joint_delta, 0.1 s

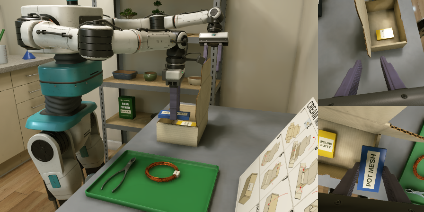R joints 87 29 -91 88 88 -88 60, 499 -130 121, -1 0 -100, -1 -100 0, 54. L joints 91 28 -80 45 111 -91 -78, 617 181 228, -3 -48 -88, -99 12 -3, 45. Torso joints 403. Base. Camera 626 -1027 454, -19 93 -32, 98 20 -1

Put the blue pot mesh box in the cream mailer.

R487418505426489507553496
